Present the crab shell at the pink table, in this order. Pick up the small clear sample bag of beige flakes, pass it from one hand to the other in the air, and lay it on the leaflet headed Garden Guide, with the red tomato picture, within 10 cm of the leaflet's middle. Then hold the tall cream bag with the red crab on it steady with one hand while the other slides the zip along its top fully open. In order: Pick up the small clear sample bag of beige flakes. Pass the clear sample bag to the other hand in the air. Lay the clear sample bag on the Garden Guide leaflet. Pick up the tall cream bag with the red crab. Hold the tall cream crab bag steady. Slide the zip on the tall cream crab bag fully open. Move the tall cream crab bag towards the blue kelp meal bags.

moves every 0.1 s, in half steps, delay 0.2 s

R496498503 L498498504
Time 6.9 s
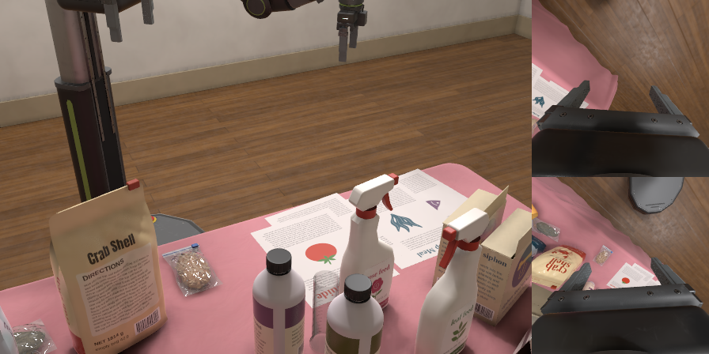C531 R435588536500600500535500594110e371498526 L560641650500600500535500594110e498609683

hold
R496498496498500499500
R495498488495500497500
R497500479493500496500
R499500470492502494500
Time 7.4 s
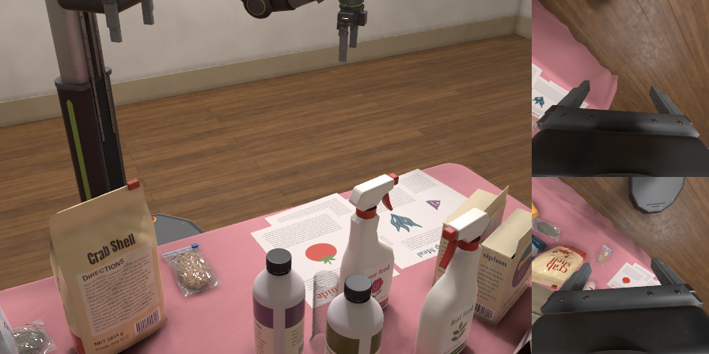C531 R436588535500600500535500594110e371499526 L560641650500600500535500594110e498609683

R501500462488504492500
R506502454485504490500 L497500501
R509502446481508488500
R514502442480512486500
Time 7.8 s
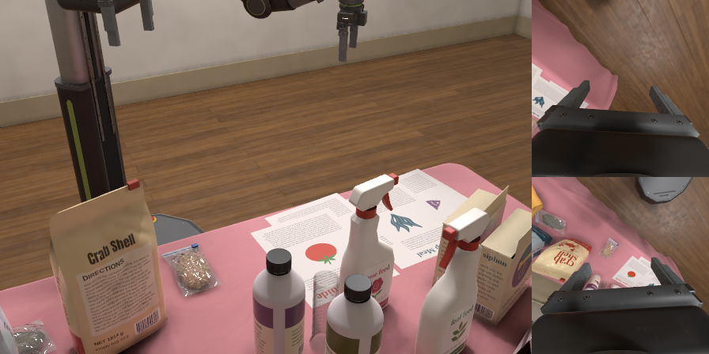C531 R437588527506600492537506593110e366509519 L559641650500600500535500594110e498609683

R517502439478514482500e487596464
R522502439477518479500e498606465
R525500438478524478500e506608470
R527500442480528477500
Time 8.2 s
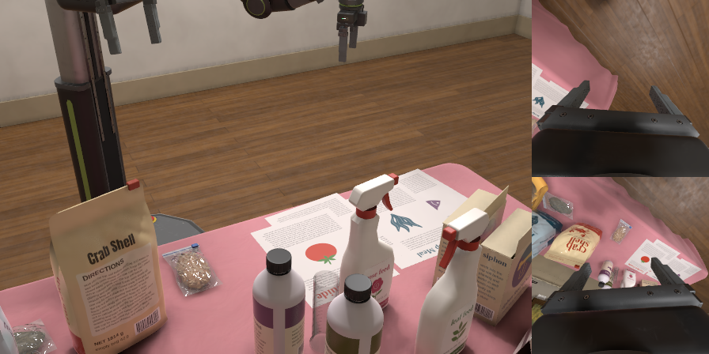C531 R442589514516596476547514587110e362527511 L559642650500600500535500594110e498609683

R528498449481530475500
R528498458483532476500
R527498464487532478500
R525498472489532477500
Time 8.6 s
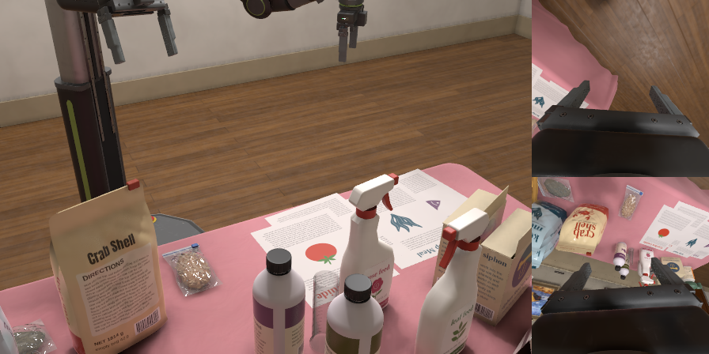C531 R449589501525587458567516572110e364549506 L559641650500600500535500594110e498609683

R523498480491532478500
R519498489494528481500 L498498504
R514498494497522485500
R509498496497518487500
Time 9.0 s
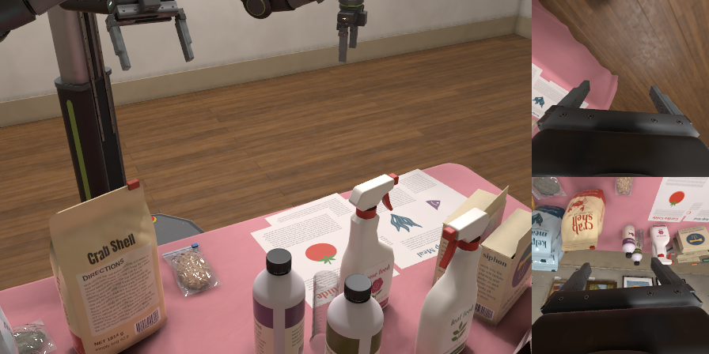C531 R455590495527580446585507553110e374570505 L559642650500600500535500594110e498609683

R505498498497514492500
R502498501500508496500
hold
hold
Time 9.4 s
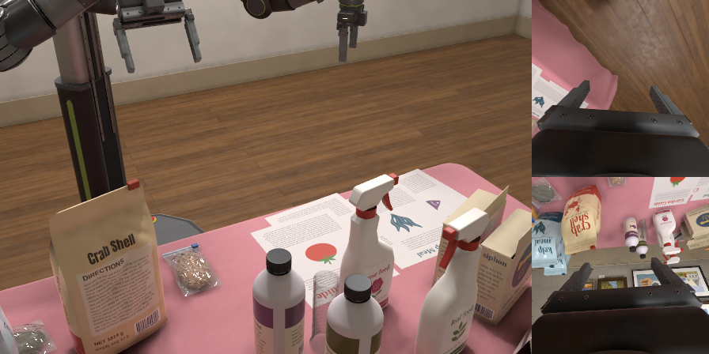C531 R458590494526577442591500542110e381580506 L560641650500600500535500594110e498609683

hold
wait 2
R496496504
R495496506
hold
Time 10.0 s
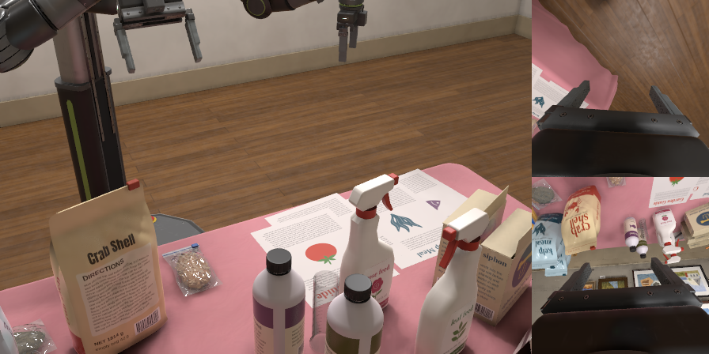C531 R458590494526577442591500541110e381581506 L559641650500600500535500594110e498609683

hold
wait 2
R498502504 L498504504
R498508504e508522502 L498510504e504508497
R496516503e508528502 L498518504e504516497
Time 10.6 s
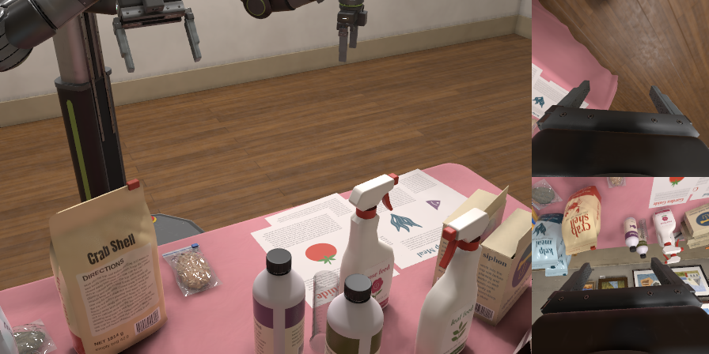C531 R457590494526577442591500541110e381580506 L560642650500600500535500594110e498609683

R497522501e508534502 L499522502e504522497
R497528501e508540502 L499528502e504526497
R496534503e508546502 L496536503e502534496
R496538503e507552504 L496542503e502538496
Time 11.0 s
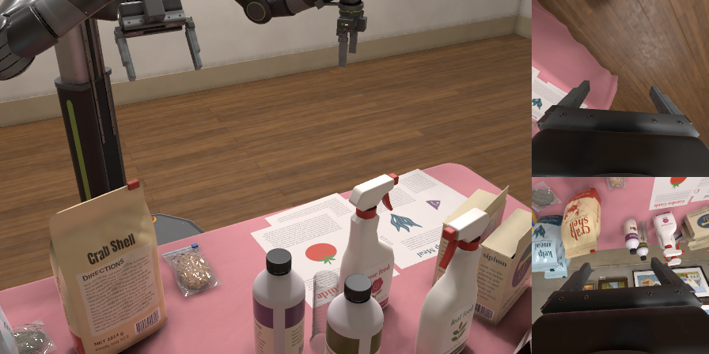C531 R458595494526577442591500541110e381584506 L560646650500600500535500594110e498613683

R498544504e507556504 L499546502e502540496
R498552504e506562505 L499552502e501540498
R496546503e504556504 L499546502e501538498
R496538503e505550503 L498540504e501536498
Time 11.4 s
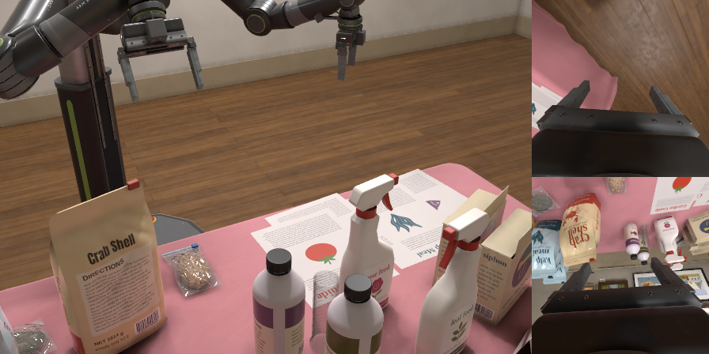C531 R457603494526577442591500541110e381594506 L559655650500600500535500594110e497622683

R496536503e507548504 L498536504e504536497
R498538504e508550502 L498538504e504536497
R498538504e508550502 L499540502e504536497
R497536501e508548502 L499538502e504536497
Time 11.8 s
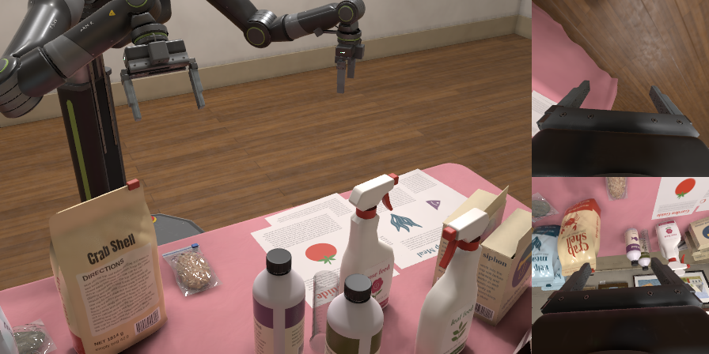C531 R457614494526577442591500541110e381604506 L559666650500600500535500594110e497632683

R497536501e506548501 L499538502e504538497
R496538503e506550501 L498540504e504538497
R498542504e507554504 L498542504e501540498
R498540504e507552504 L498540504e502538496
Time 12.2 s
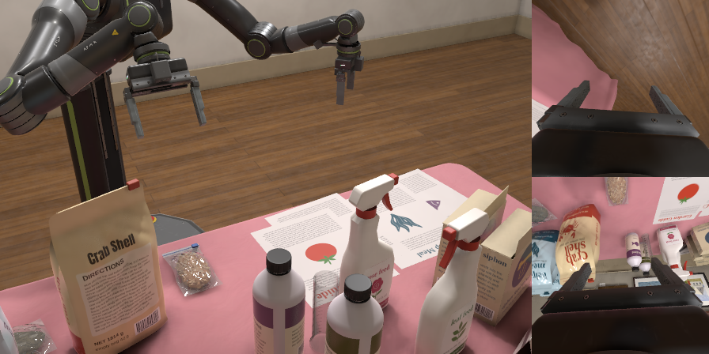C531 R457623494526577442591500541110e381613506 L560675650500600500535500594110e497641683

R496536503e506548501 L499538502e504536497
R497538501e506548501 L497540501e502538496
R497542501e505552503 L497542501e501538498
R498540504e507552504 L499542502e501538498
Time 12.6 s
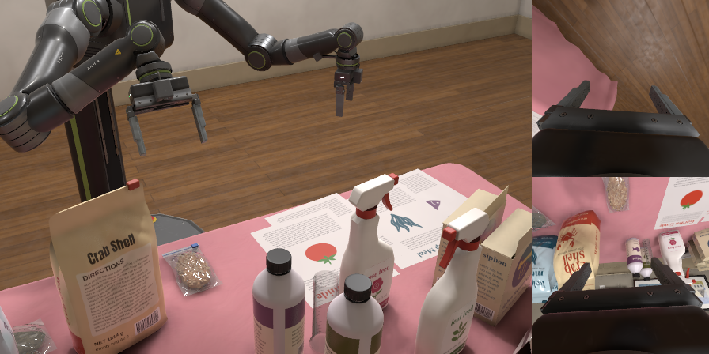C531 R457633494526577442591500541110e381622506 L560685650500600500535500594110e497650683

R498536504e508550502 L498538504e503538499
R498538504e505550503 L498540504e503538499
R497538501e505550503 L499540502e502536496
R497536501e505548503 L499538502e504536497
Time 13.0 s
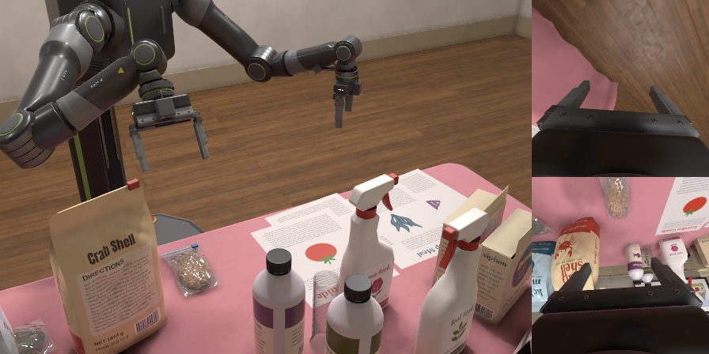C531 R458642494526577442591500541110e381632506 L559694650500600500535500594110e497659683

R497538501e505550503 L499538502e504538497
R496538503e506550501 L498538504e503538499
R498538504e505550503 L499540502e501538498
R498538504e505550503 L499540502e501538498
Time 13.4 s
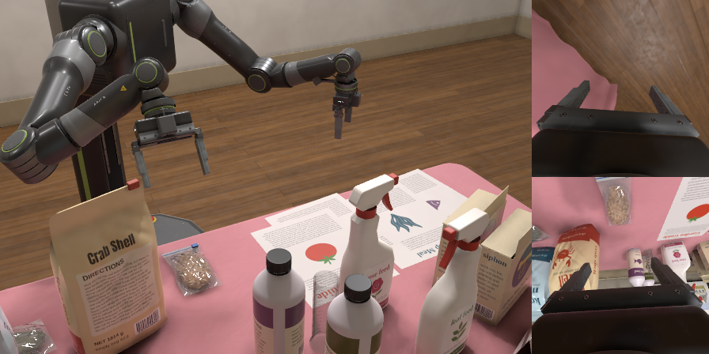C531 R457651494526577442591500541110e381641506 L559703650500600500535500594110e497668683

R497540501e505550503 L497540501e501538498
R497540501e505550503 L497540501e501538498
R497538501e505548503 L499540502e501538498
R498536504e506548501 L498538504e503538499
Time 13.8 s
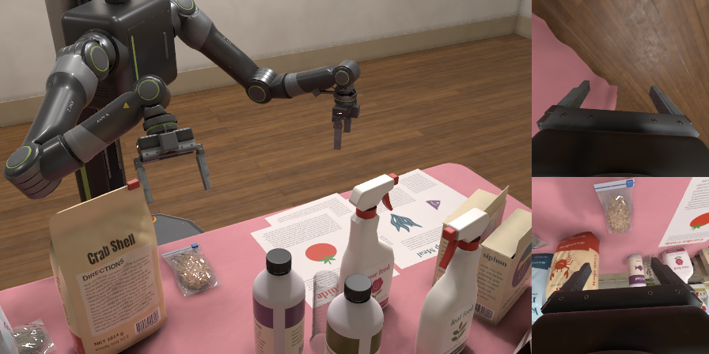C531 R457660494526577442591500541110e381650506 L559712650500600500535500594110e497678683

R498536504e506548501 L498538504e503538499
R498538504e505548503 L499538502e503538499
R497538501e505550503 L499540502e502538496
R497540501e505550503 L499542502e501538498
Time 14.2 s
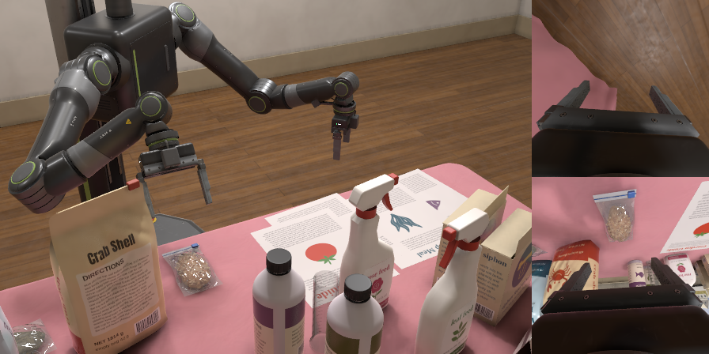C531 R457669494526577442591500541110e381659506 L559721650500600500535500594110e497687683

R497538501e505548503 L499538502e501536498
R499536502e505546503 L499536502e501536498
R499532502e506544501 L499534502e504536497
R498528504e507540499 L499530502e504536497
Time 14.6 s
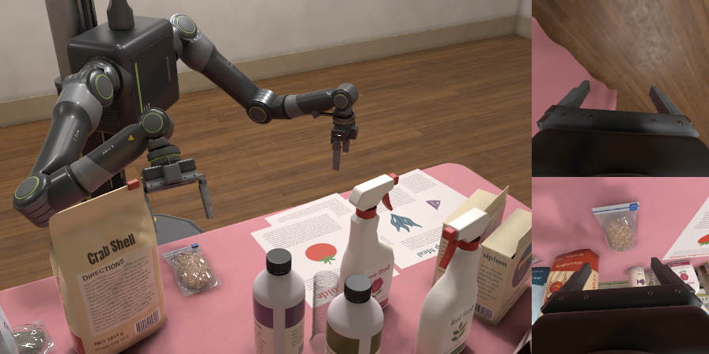C531 R457678494526577442591500541110e381668506 L559730650500600500535500594110e497696683

R496522503e507534499 L499522502e504528497
R497514501e506526501 L499514502e504518497
R497508501 L497508501
L497504501
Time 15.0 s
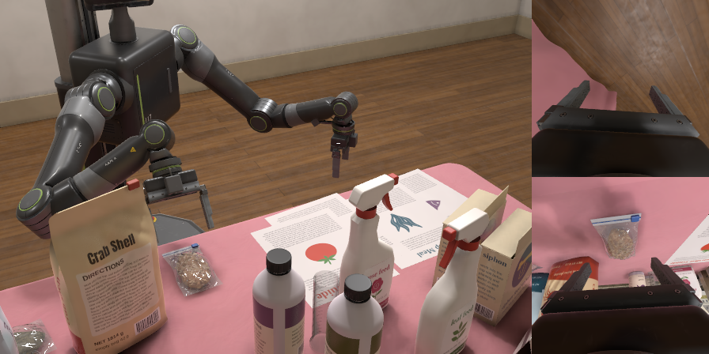C531 R457685494526577442591500541110e381675506 L560736650500600500535500594110e498704683

hold
hold
hold
R499502502
R503518495
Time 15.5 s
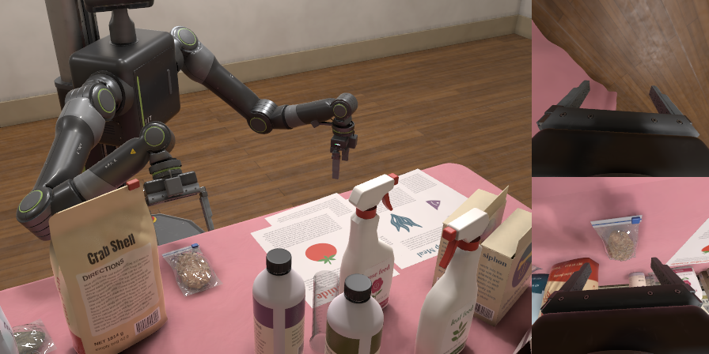C531 R457685494526577442591500541110e381676506 L559737650500600500535500594110e498705682

R507536486
R509548482499500497500 L499500502
R508552484498500499500
R505544487
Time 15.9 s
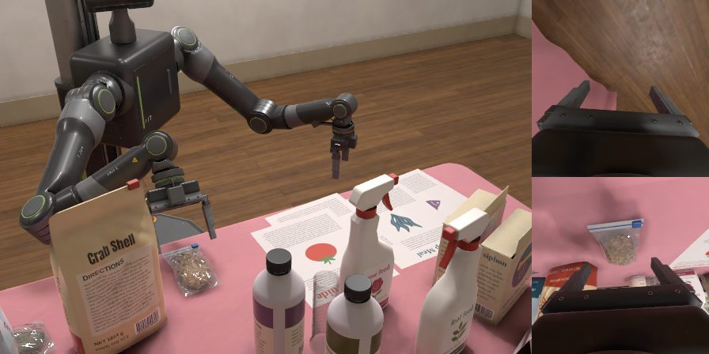C531 R459691492526577442591500541110e381680507 L559737650500600500535500594110e498705682

R502532492
R499516497
hold
hold
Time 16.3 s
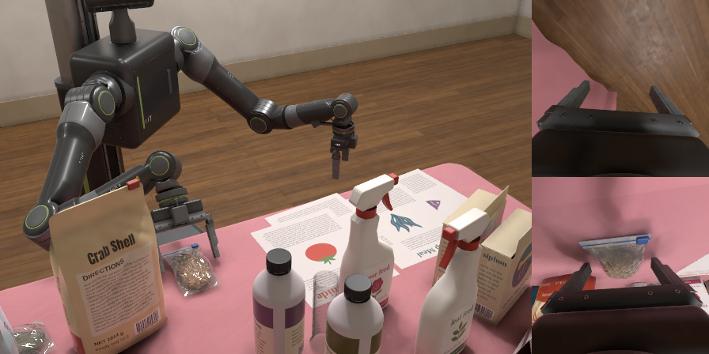C531 R460700489526577441591500541110e380689511 L559737650500600500535500594110e498705682

R497498501500500500492
hold
hold
hold
hold
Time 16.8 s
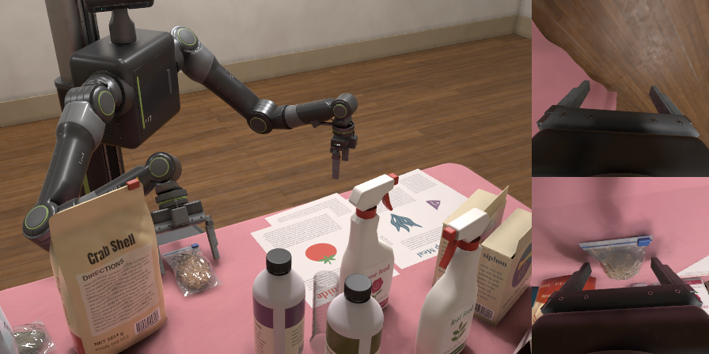C531 R460701489526577441591500541110e380689511 L559737650500600500535500594110e498705682

R499498502498500499492
hold
R498498504500500500492
hold
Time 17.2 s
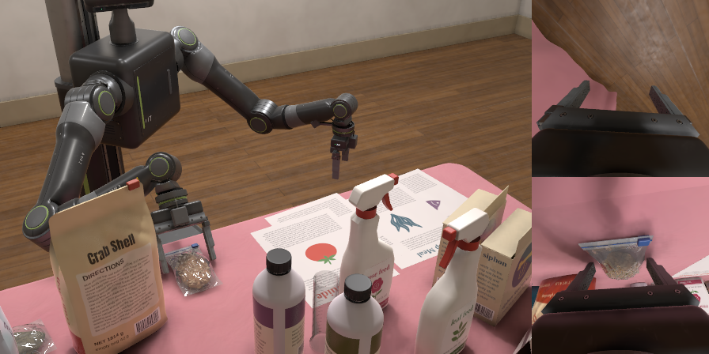C531 R460701489527576441591500541094e380689511 L559737650500600500535500594110e498705682

R499496502500500500492
hold
R499498502500500500492
hold
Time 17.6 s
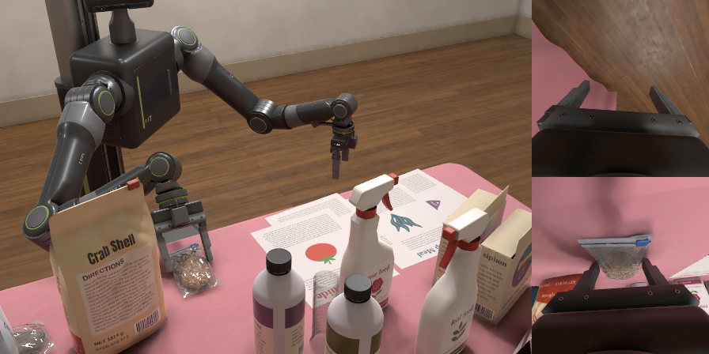C531 R460700489527576441591500541078e380689511 L559737650500600500535500594110e498705682

R497498501500500500492
hold
R499498502500500500492
R499498502
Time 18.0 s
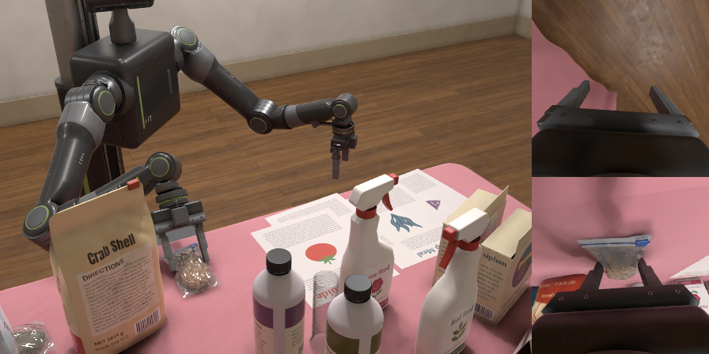C531 R460701489527577441591500541063e380689511 L559737650500600500535500594110e498705682

R499498502498500499492
hold
R497498501500500500492
hold
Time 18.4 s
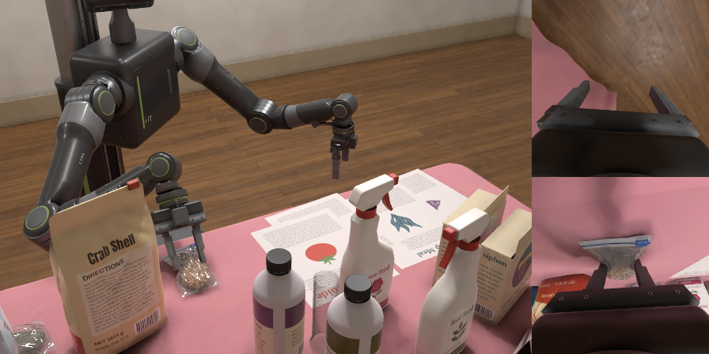C531 R460701489527576441591500541048e380689511 L559737650500600500535500594110e498705682

R499496502500500500492
hold
R499498502500500500492
hold
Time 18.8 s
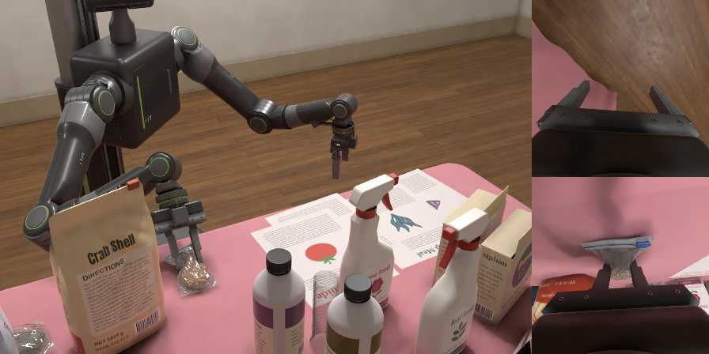C531 R460700489527576441591500541034e380689511 L559737650500600500535500594110e498705682

R497498501500500500492
hold
R497498501498500499492
hold
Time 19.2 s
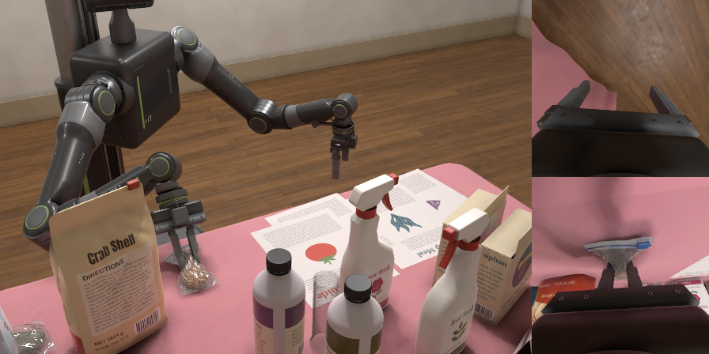C531 R460701489527577442591500541021e380689511 L559737650500600500535500594110e498705682

hold
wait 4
R500498500
hold
hold
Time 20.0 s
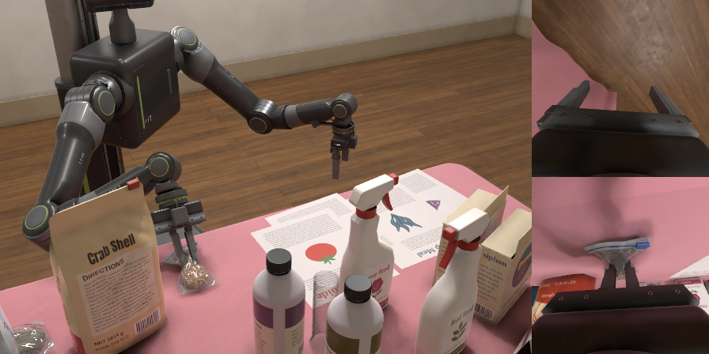C531 R460701489527576441591500541014e380689511 L559737650500600500535500594110e498705682

hold
hold
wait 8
R500498500500500500497 L496492482495494502500
L490484457490488506500
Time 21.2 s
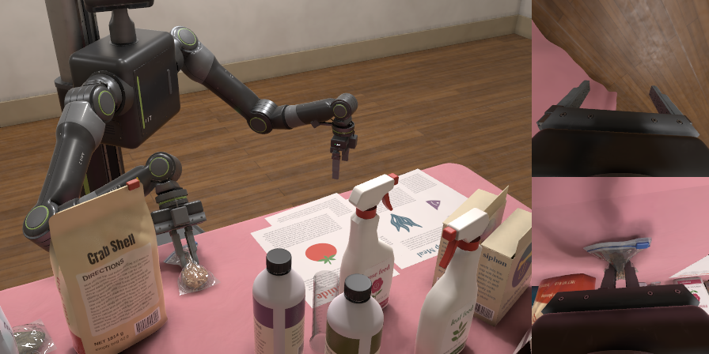C531 R460700489527576441591500541014e380689511 L559737650500600500535500594110e498705682

L486474435487482512500
L481466418484476514500
L475460409483474516500
R497494501 L470456409484472519500
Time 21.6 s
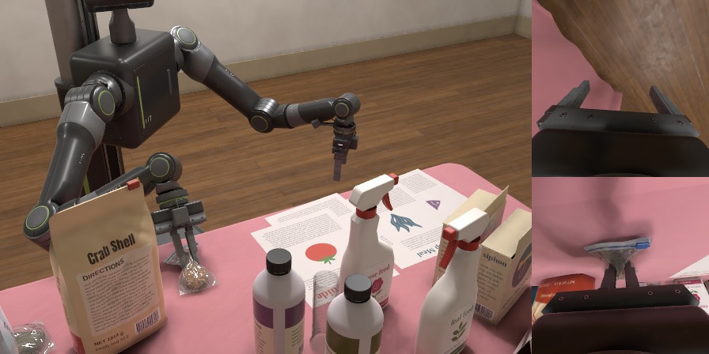C531 R460701489527576441591500541013e380689511 L557733639494600492525509596110e499702678

R499478502 L466452409485472521500
R499460502 L463450409486474522500
R503450504500496500500 L459448412488474523500
R508452506500488500500 L458444416491474522500
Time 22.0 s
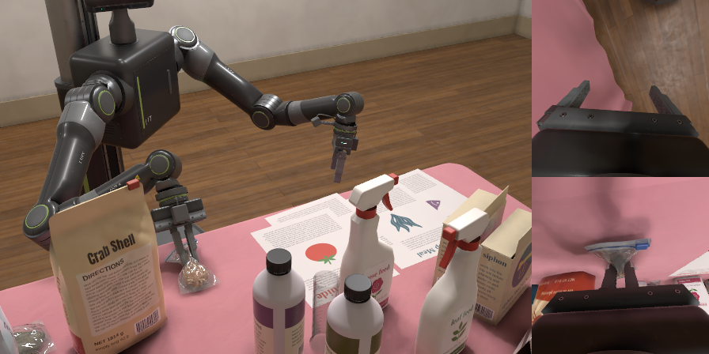C531 R460698489527576441591500541013e380688510 L551724618482596478502522597110e501694669

R519464512500476500500 L455442417491474522500
R527476518500468500500 L452442417492476525500
R529482522500464500500 L451442419492476525500
R531484523500464500500 L451438419493476523500
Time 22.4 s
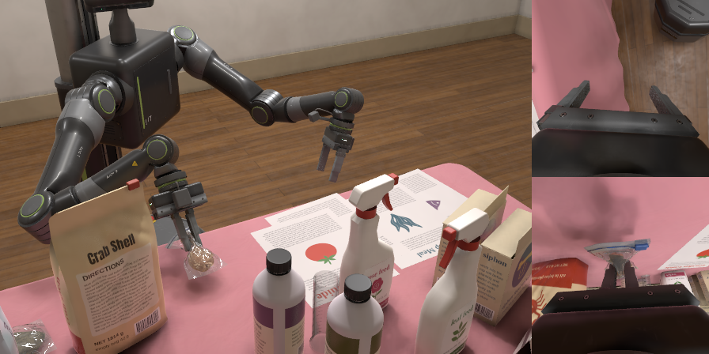C531 R464689491534577445585500553013e381680507 L541712599471590467478527594110e501686659

R529484522500464500500 L450438421494476524500
R530486524500462500500 L449438423494476526500
R530486524498462499500 L449438425494476526500
R529484526498462499500 L449438425494476524500
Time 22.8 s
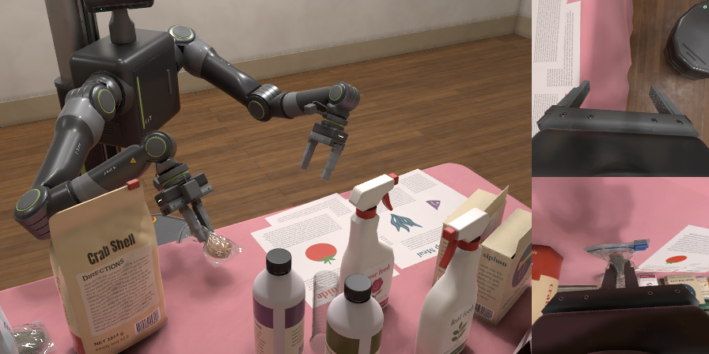C531 R471686495547577457567500574013e380675506 L531699580462582458456524587110e500678650

R527484527500462500500 L447438424496476525500
R527486527501464498500 L446436425495476527500
R525488526501464498500 L448436426495476527500
R524486528500462500500 L448438426494476524500
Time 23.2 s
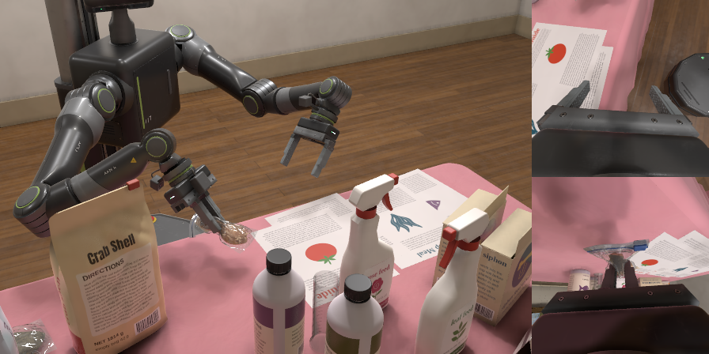C531 R477683501558577472543500590013e381673505 L519685563455572447437516576110e496671643

R524486528500462500497 L451440433494478524500
R522488527500464500500 L456446442495480522500
R520488526500464500500 L467460459498484517500
R520488528499464497500 L477474475497490510500
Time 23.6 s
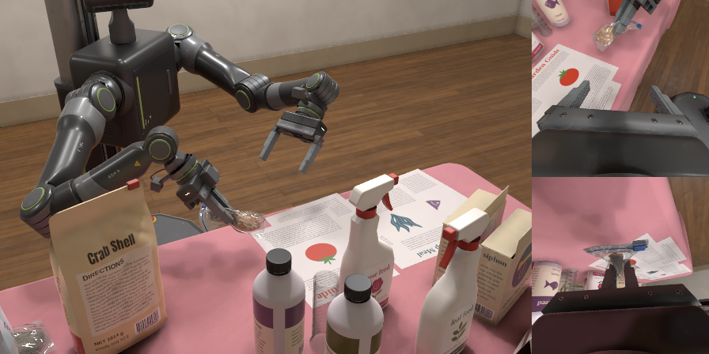C531 R483681506563577490516500599013e384674505 L509672546453562437423505563110e492664636

R520488528499464497500 L489486490497496505500
R518488527500462500500
R516490526500462500500 L498498504
R514490525500464500500
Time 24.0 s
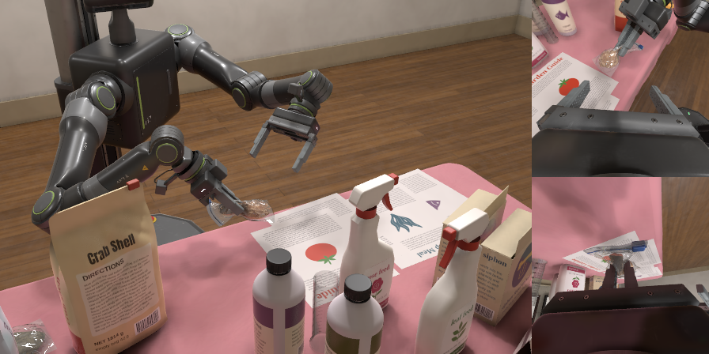C531 R487679512564577508487500599011e390676505 L505667541452558434419500558110e490661633

R512490524500464500500
R512490524500464500500
R511490526500464500500
R510490525500464500500
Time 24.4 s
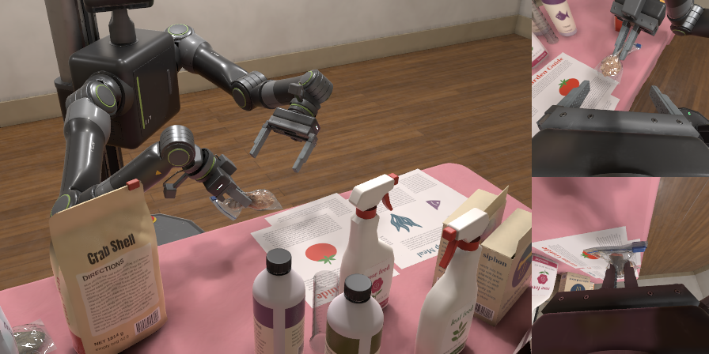C531 R490677517558577526460499592011e398678507 L505667541452557434419500558110e490661633

R508490524498464499500
R507490522499464497500
R507492522501464498500
R505492521500470500500
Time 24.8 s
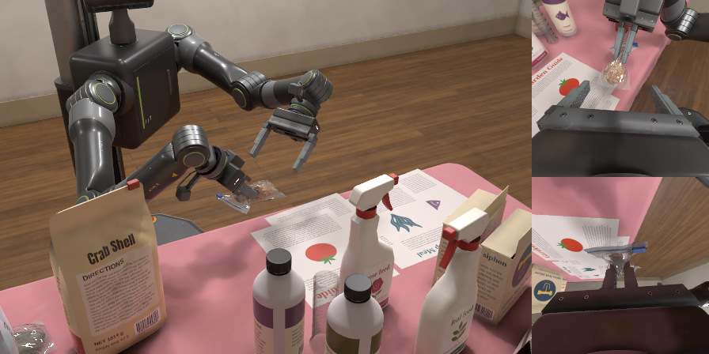C531 R493675522549577541436500577011e409679509 L505667541452558434419500558110e490661633

R503494515500478500500
R501494512500486500500
R501494507500492500500
R499496506500494500500
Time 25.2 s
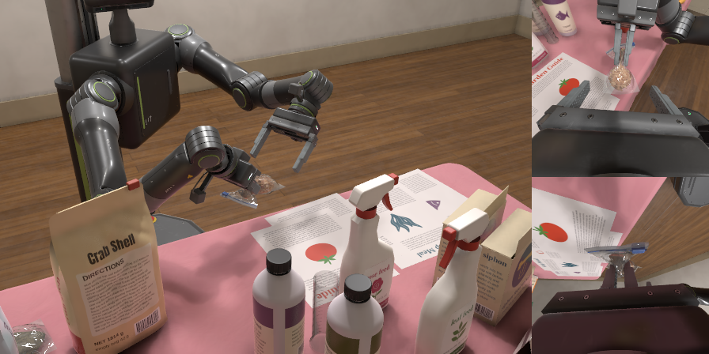C531 R494674525540576551421500562011e417679511 L505667541452557434419500558110e490661633

R500498504
hold
hold
hold
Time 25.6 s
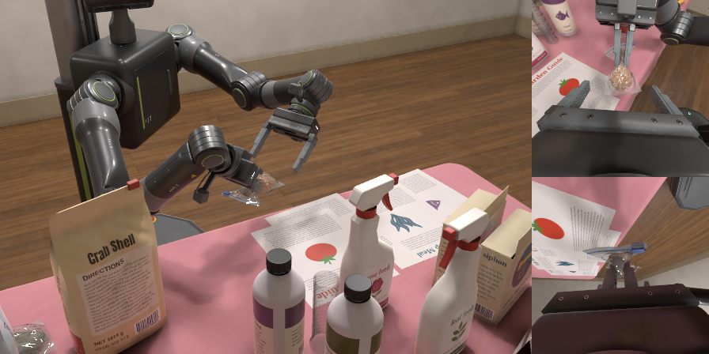C531 R494674526537576553419500559011e419679512 L505667541452558434419500558110e490661633

hold
L496498507
L495496509
hold
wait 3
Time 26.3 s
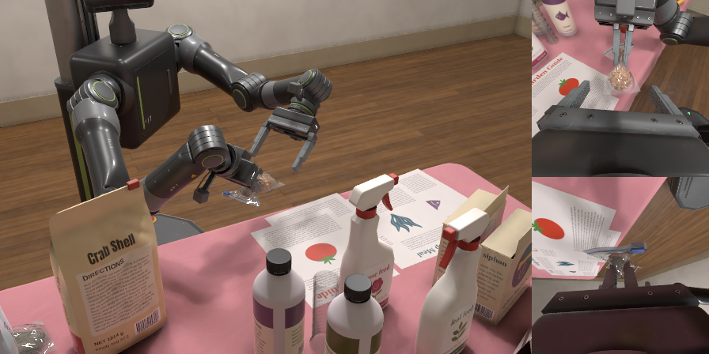C531 R494674526538576552419500559011e419679512 L505667541452557434419500558110e490662633

hold
hold
hold
hold
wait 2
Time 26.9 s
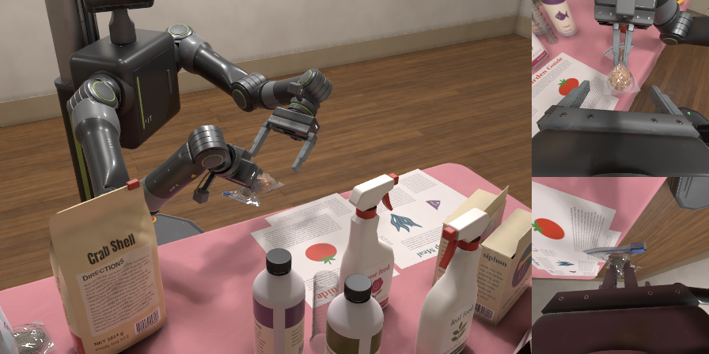C531 R494674526538576552419500559011e419679512 L505667541452558434419500559110e490662633

hold
hold
hold
hold
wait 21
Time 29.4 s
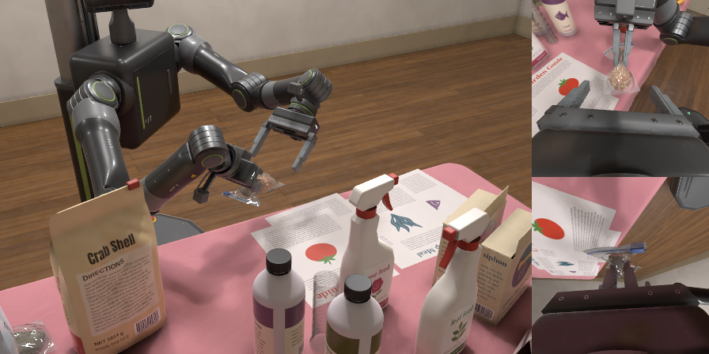C531 R494674526538576552419500559011e419679512 L505667541452558434419500559110e490662633

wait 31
L488508489
L477520475
L472526468
R498498504 L472528470
L476524477
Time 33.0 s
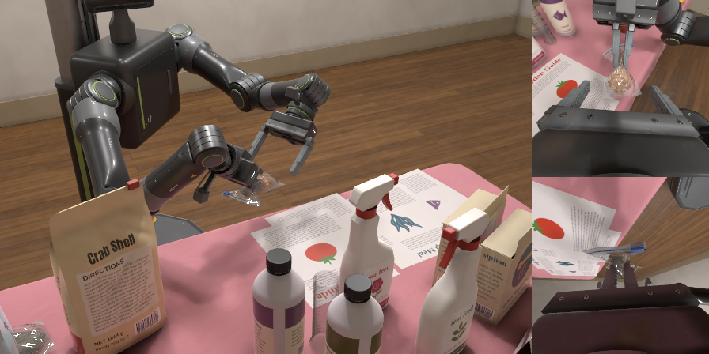C531 R494674526538576552419500559011e419679512 L503669539452557434419500559110e488661631

L481520484
L488510494
hold
hold
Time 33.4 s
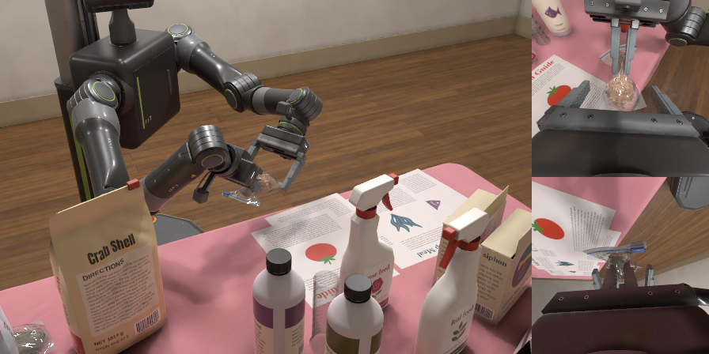C531 R494674526538576552419500559011e419679512 L498675532452557434419500559110e484659628

L497498505500500500492
hold
hold
hold
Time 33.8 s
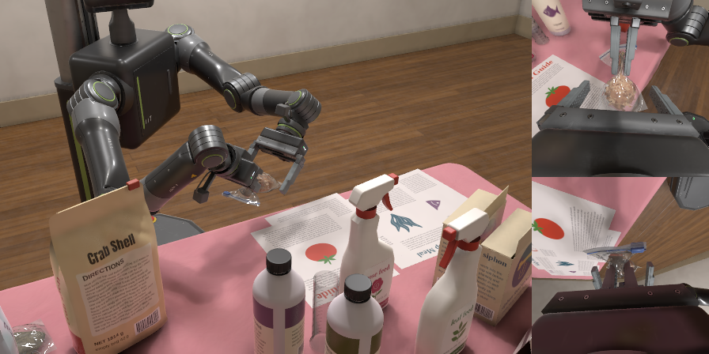C531 R494674526538576552419500559011e419679512 L497676531452558434419500559110e484659628

hold
L496498507500500500492
hold
L497498505500500500492
